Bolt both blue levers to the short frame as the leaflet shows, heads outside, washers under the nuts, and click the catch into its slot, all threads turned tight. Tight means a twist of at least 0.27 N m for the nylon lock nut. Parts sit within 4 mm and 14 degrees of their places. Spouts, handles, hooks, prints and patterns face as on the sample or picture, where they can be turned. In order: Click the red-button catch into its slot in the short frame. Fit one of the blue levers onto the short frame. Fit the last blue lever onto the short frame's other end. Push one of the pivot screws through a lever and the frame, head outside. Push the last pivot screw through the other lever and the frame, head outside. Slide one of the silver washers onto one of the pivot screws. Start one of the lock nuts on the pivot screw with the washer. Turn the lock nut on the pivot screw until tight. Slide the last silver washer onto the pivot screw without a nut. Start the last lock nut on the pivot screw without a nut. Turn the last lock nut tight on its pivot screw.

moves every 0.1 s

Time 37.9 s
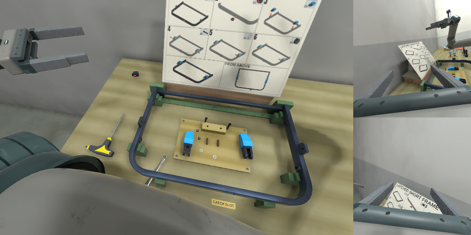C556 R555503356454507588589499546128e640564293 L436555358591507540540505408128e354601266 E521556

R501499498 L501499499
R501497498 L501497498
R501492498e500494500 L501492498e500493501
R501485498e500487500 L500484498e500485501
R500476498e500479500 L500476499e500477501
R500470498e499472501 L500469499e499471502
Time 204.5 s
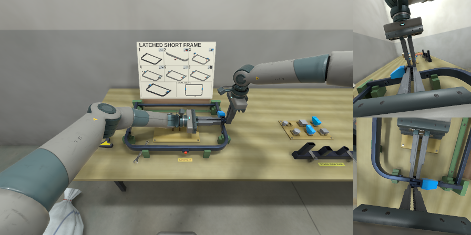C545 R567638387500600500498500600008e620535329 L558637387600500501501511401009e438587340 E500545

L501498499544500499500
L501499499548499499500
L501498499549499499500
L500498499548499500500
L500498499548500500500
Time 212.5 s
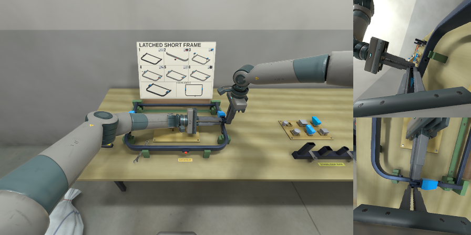C545 R567639387500600500499500600008e620535329 L558637387600500500500589454010e435594337 E500545

L499499499554500499500
L499499499530500500500
hold
hold
hold
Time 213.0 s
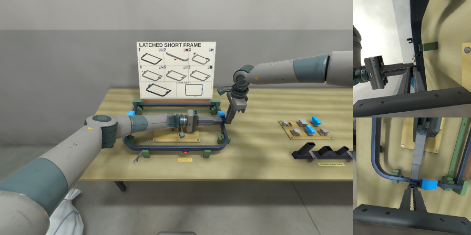C545 R567639387500600500499500600008e620535329 L558637387600500501500600500010e435597335 E500545

L499498499476500500510
L498498499452500500506
L498499500433500500500
L499498499427500500500
L499498499425500500500
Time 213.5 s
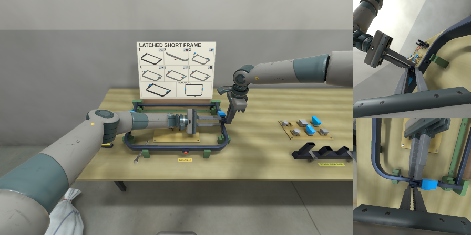C545 R567638387500600500499500600008e620535329 L558637387600500500500573431018e436593338 E500545

L499498499424499500500
L498498499424499500500
L499499498424500500500
L499499499424500500500
L499499499424500500500
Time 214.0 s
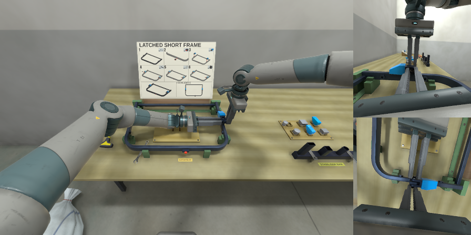C545 R567638387500600500499500600008e620535329 L558637387600500501501481402016e440586340 E500545

L498498499424500500500
L498498498424500500500
L498499498424500500500
L499499499427499500500
L499499499446500500500
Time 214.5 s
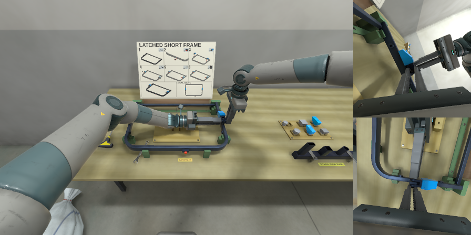C545 R567638387500600500499500600008e620535329 L558637387600500501500403474016e443580342 E500545

L499498499473500500484
L499499498512500500500e495512497
L499499499545500500500
L498499499566500500500
L498498499574500500500
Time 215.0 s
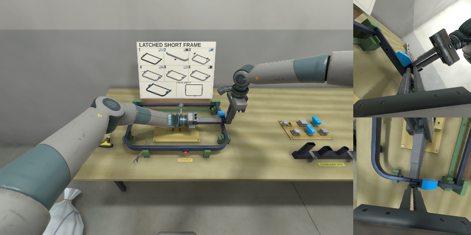C545 R567638387500600500498500600008e620535329 L558636387600500501500414449010e441583341 E500545

L499499499572500500500
L499499499569500500500
L499499499568500500500
L499499499571499500500
L499499499574499500500
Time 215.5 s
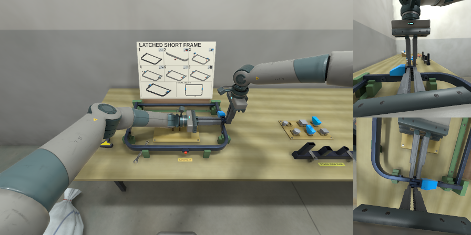C545 R567638387500600500498500600008e620535329 L558637387600500500500500400010e438588340 E500545

L499499499576499499500
L499499499576500500500
L499499499576499500500
L499499499576499500500
L498499499577499499500
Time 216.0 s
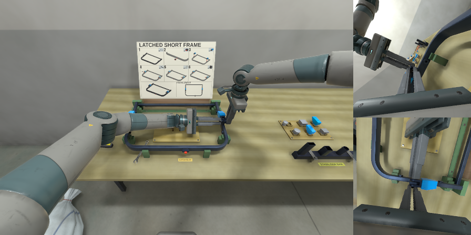C545 R567638387500600500498500600008e620535329 L558637387600501500500590456010e435594337 E500545

L498498500563500499500
L499498500539500499500
L499498500504499500510
L499498499470499500506
L499498499444499500500
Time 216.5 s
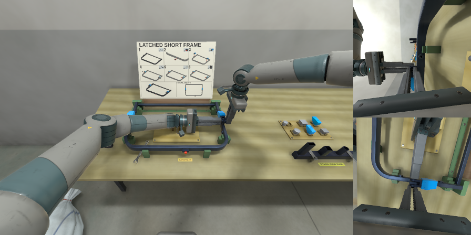C545 R567638387500600500499500600008e619535329 L558637387600501500499599486010e434596336 E500545

L499498500430499499500
L499498500425499499500
L499499498424500500500
L499499498424500500500
L499498499424500500500
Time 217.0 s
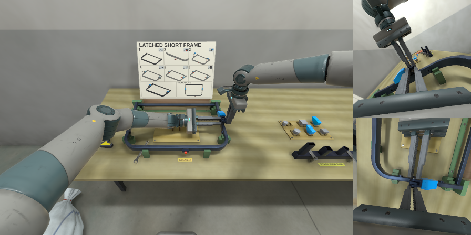C545 R567638387500600500499500600008e620535329 L558637387600500501501525403016e437589339 E500545

L499498499424500500500
L500498499424500500500
L499499498424500500500
L499499499424499500500
L499499498424499500500
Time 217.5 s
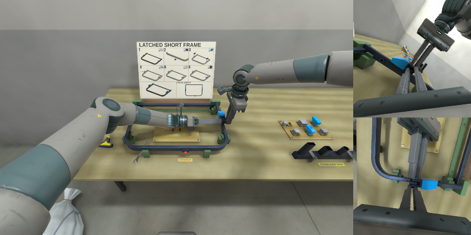C545 R567638387500600500499500600008e620535329 L558637387600500501501423436016e441583341 E500545

L500498499424500500500
L499499499435500500500
L499498499459500500500
L499498499493500500484e498508498
L499499498530500500500
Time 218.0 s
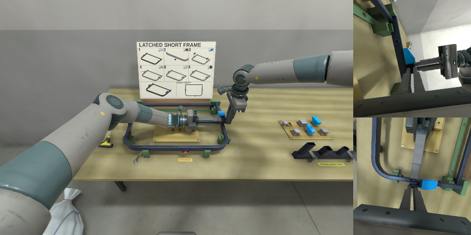C545 R567638387500600500499500600008e619535329 L558636387600500501500400494009e443580342 E500545

L499499499557500500500
L499499499571500500500
L499499499574500500500
L499499499571500500500
L499499499568500500500
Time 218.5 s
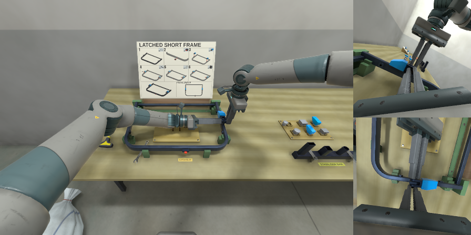C545 R567638387500600500499500600008e620535329 L558636387600500501501451413009e439585340 E500545

L498499499569500499500
L498499499572500499500
L499499499575500500500
L499499499576500500500
L499499499576500500500
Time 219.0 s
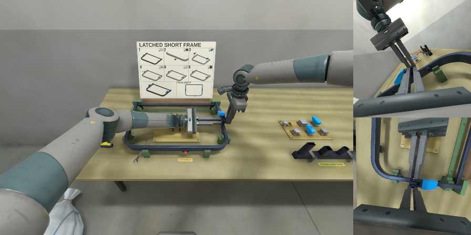C545 R567638387500600500499500600008e620535329 L558636387600500501500552415009e436591338 E500545

L499499499576500500500
L499499499575500500500
L499499500572499500500
L499499500552499500500
L499499500529500500500
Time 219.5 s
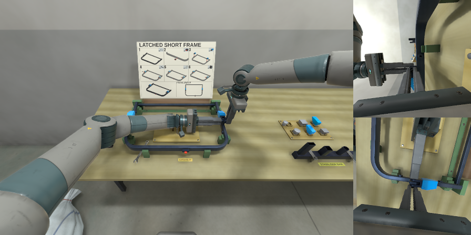C545 R567638387500600501499499600008e620535329 L558637387600500501500600495009e434597335 E500545

hold
hold
hold
hold
L499498499476499500510
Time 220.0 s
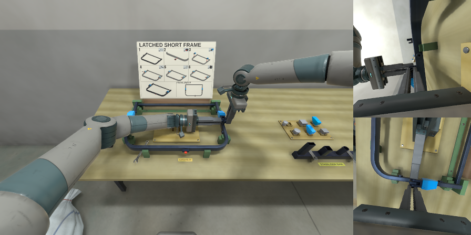C545 R567638387500600501499499600008e620535329 L558637387600500500500600500009e434597335 E500545

L499498499452499500507
L499498499432499500500
L499498500425500500500
L499498500423500500500
L499498499423500499500
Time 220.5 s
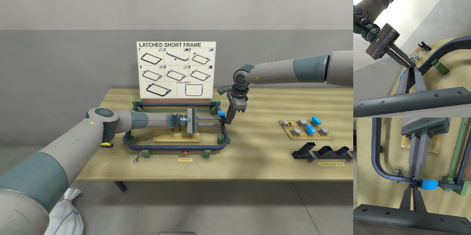C545 R567638387500600500499500600008e620535329 L558637387600500501500565424016e436591338 E500545

L499499499424500500500
L499499499424500500500
L499498499424500500500
L499498498424500500500
L499498498424499500500
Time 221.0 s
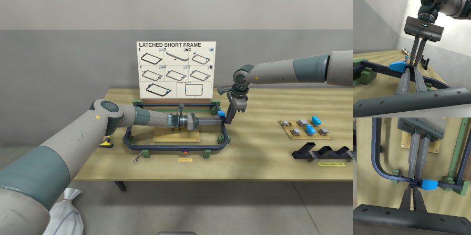C545 R567638387500600500499500600008e620535329 L558637387600500501501449414016e440585341 E500545

L499498499424500500500
L499499499424500500500
L499499499427500500500
L499499499446500500500
L500498498473500500484e503502499
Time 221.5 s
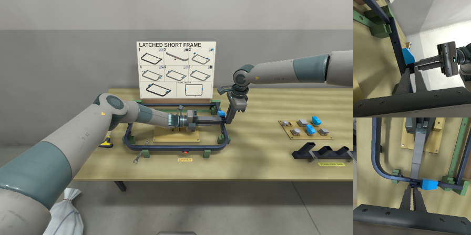C545 R567638387500600500499500600008e620535329 L558636387600500501500400496016e444580342 E500545

L499498498512500500500e493512496
L499499498545500500500
L499499499566500500500
L499499499574500500500
L499499499572500500500
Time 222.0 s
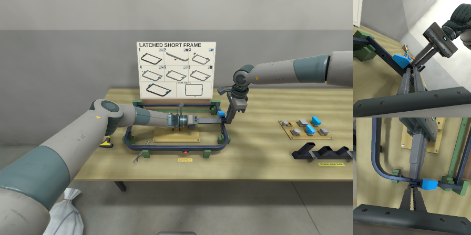C545 R567638387500600500498500600008e620535329 L558637387600500501500427432010e440585341 E500545

L499499499569499500500
L499499499568499500500
L499499499571500500500
L499499499574500500500
L499499499576500500500
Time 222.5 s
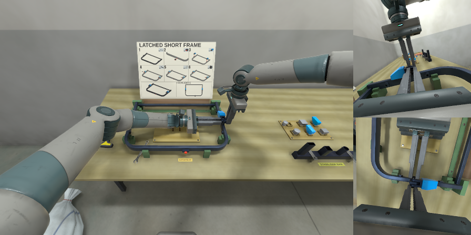C545 R567638387500600501499499600008e620535329 L558637387600500500500521402010e437590339 E500545

L499499499576499500500
L499499499576499500500
L499499500576500500500
L499499500575500500500
L499499500563500499500
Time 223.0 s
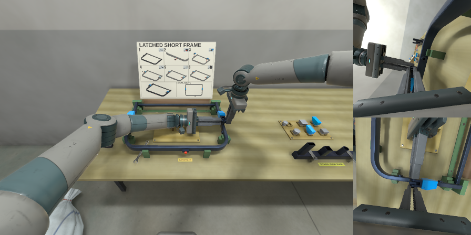C545 R567638387500600501499499600008e620535329 L558637387600501500500594465010e434596336 E500545

L499499500540500499500
L499498500508499499510
L499498500472499500506
L499498499446499500500
L499498498431500500500
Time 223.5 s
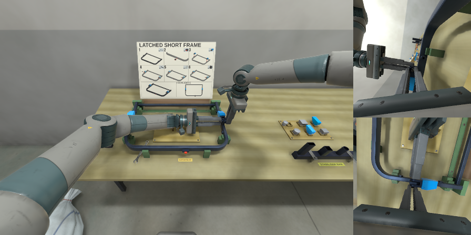C545 R567638387500600500499500600008e620535329 L558637387600500501500592460016e434596336 E500545

L499498498426500500500
L500498499424500500500
L500498499424500500500
L499499499424500499500
L499499499424500500500
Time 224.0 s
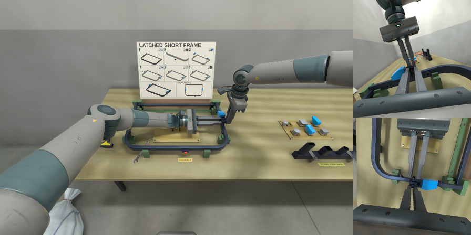C545 R567638387500600500499500600008e620535329 L558637387600500501501505400016e437589339 E500545

L499498499424500500500
L499498499424500500500
L499499499424499500500
L499499498424499500500
L500499498424500500500
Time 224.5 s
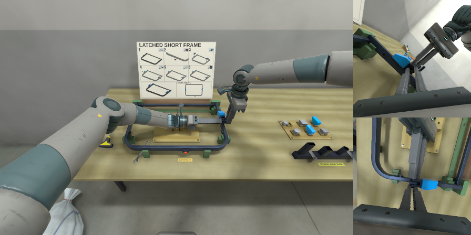C545 R567638387500600500499500600008e620535329 L558637387600500501501412453016e441583341 E500545

L499498499433500500500
L499499499456500500500
L499498499489500500484e499505498
L499499499527500500500
L499498499554500500500
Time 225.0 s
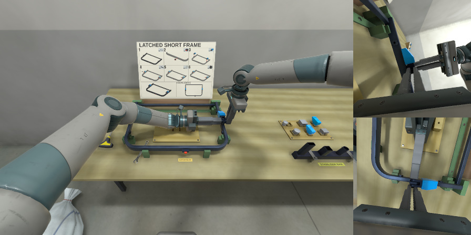C545 R567638387500600500499500600008e620535329 L558637387600500501500402481010e442582342 E500545

L499498499570500500500e491518494
L499499499574500500500
L499499499571500500500e495515495
L499499499568500499500
L499499499569500500500
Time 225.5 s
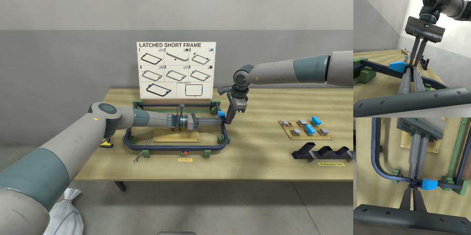C545 R567638387500600501499499600008e620535329 L558637387600500501501466406010e438587340 E500545

L499499499572500500500
L499499499575500500500
L499499499576500500500
L499499499577500500500
L499499499577500500500
